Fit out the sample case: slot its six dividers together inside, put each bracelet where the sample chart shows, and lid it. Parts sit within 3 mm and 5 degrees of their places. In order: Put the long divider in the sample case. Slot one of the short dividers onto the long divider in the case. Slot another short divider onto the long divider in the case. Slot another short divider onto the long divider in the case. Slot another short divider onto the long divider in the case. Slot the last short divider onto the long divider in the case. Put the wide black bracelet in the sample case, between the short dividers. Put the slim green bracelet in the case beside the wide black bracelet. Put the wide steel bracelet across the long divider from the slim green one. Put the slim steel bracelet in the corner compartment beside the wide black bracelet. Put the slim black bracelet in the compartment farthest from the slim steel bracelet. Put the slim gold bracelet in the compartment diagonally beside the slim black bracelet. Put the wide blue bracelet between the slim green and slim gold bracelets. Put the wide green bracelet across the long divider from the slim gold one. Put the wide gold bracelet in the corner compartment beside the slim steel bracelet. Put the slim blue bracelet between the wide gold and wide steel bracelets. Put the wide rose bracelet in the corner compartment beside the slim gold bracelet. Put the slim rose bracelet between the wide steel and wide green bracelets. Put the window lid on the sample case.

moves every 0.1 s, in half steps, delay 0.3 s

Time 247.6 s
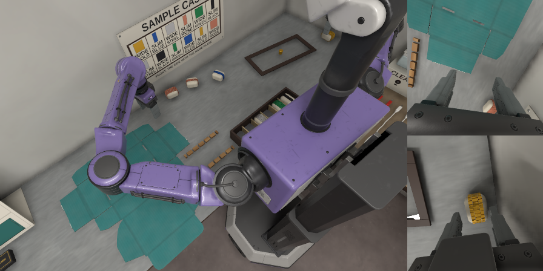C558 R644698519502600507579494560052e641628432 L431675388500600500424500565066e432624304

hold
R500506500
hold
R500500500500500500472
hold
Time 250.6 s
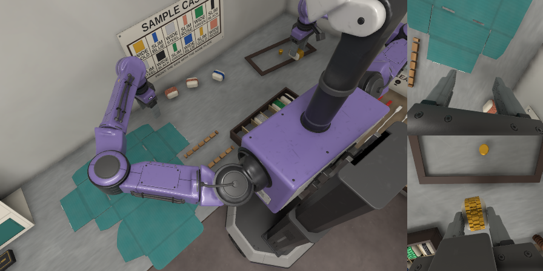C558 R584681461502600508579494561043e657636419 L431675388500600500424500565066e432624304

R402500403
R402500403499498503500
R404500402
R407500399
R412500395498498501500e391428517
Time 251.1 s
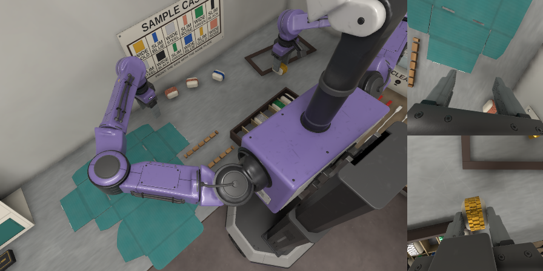C558 R562681439502600508578493562043e643616427 L431675388500600500424500565066e432624304

R416500389e388436511
R423502384e387446503
R428500382e386448493
R436500379497498503500
R439500376
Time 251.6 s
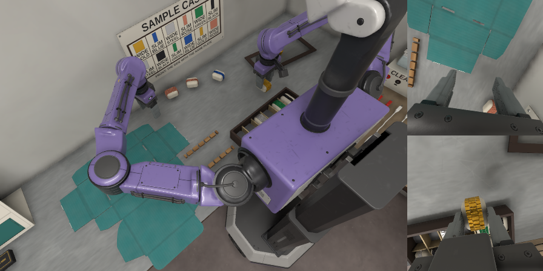C558 R544681419502600508578493562043e624602430 L431675388500600500424500565066e432624304

R442502374e386462465
R442502374498498501500e383468458
R446506377e385478453
R449512385e392486448
R461522410
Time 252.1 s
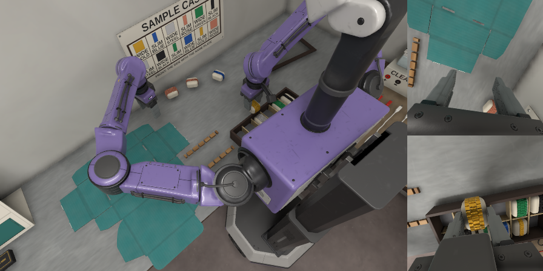C558 R530681392502600508577494563043e597590425 L431675388500600500424500565066e432624304

R475526441
R489520472
hold
hold
hold
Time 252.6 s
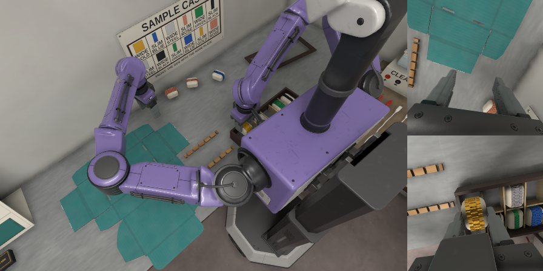C558 R521685372502600508577494564043e575587415 L431675388500600500424500565066e432624304

hold
R502510499
R502522499
R502534499
R502538499
R502534499e480514499
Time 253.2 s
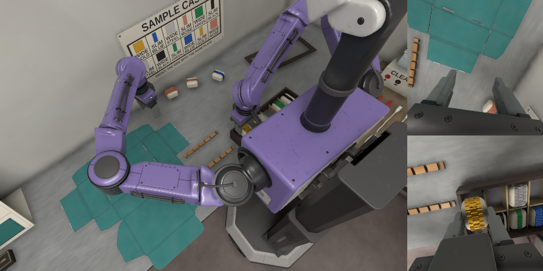C558 R521687371501600507577495564043e573588414 L431675388500600500424500565066e432624304

R500526500e486512501
R500514500e492508501
R500506500500500500500e496504500
Re498502501
hold
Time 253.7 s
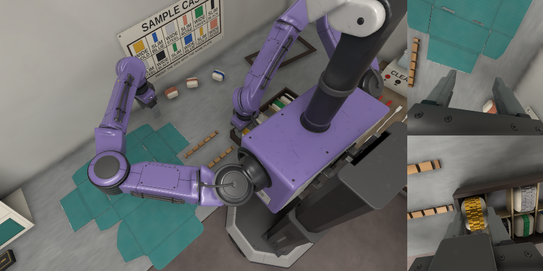C558 R521694371501600507577494564043e569590414 L431675388500600500424500565066e432624304

R500498500
R500498500500500500510
R500498500500500500504
R501498502
R499490509
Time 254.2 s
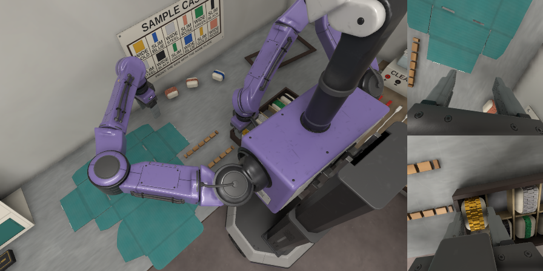C558 R521694371501600507577494564053e569590414 L431675388500600500424500565066e432624304

R496480523
R487476550500496500500
R482478580500494500519e542516542
R474486605498490501500e547530555
R473494618497488499500e546538557
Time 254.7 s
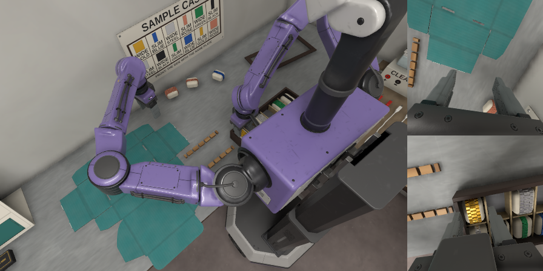C558 R520691375501600507576494564047e572590416 L431675388500600500424500565066e432624304

R471498623497486499500e541542550
R471500623497486499500e535542544
R471500623498486501500e530542538
R471500623498486501500e523540532
R471502623498486501500e515542528
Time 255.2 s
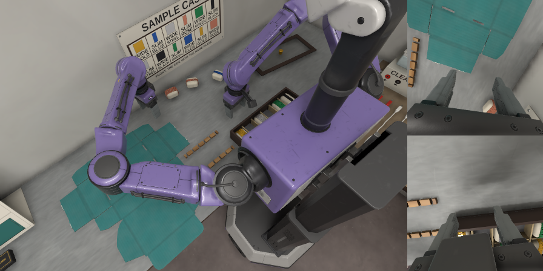C558 R514690397501600505571496571066e580596426 L431675388500600500424500565066e432624304

R471500623498488501500e508542525
R469500624500488500500e502540521
R469500624500486500500e493540516
R471502623498486501500e484542513
R470504621498486501500e478544511
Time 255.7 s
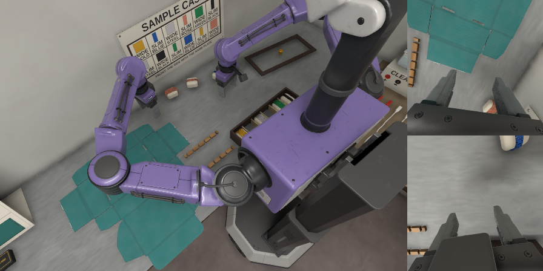C558 R508690425501600502563498578066e586606434 L431675388500600500424500565066e432624304

R470512617499488503500e469548508
R472522605499488503500e463550504
R480532574501490502500e468544502
R486534542500492500500
R492524514
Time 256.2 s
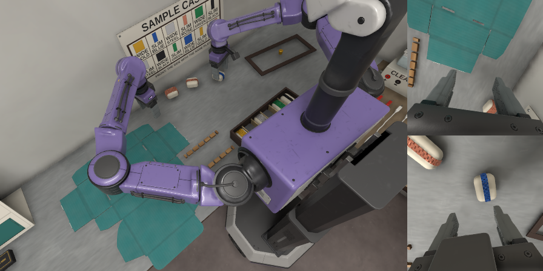C558 R501691453500600500554500584066e582616437 L431675388500600500424500565066e432624304

R495510504
hold
hold
hold
R500510500501502502500
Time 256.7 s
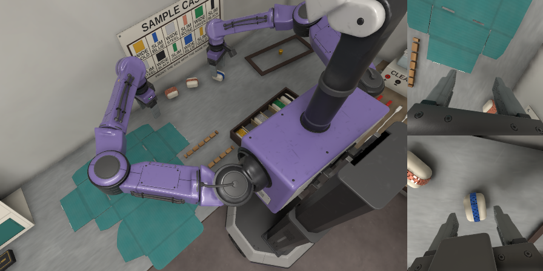C558 R499697461500600500551500586066e577623437 L431675388500600500424500565066e432624304

R500522500
R503532501500504500500
R501530502500504500500
R501520502
hold
hold
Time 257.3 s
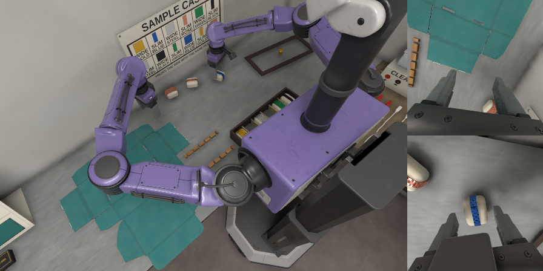C558 R499701461500600500552500585066e576625437 L431675388500600500424500565066e432624304

R500500500500500500464
R500500500
hold
hold
R500498500
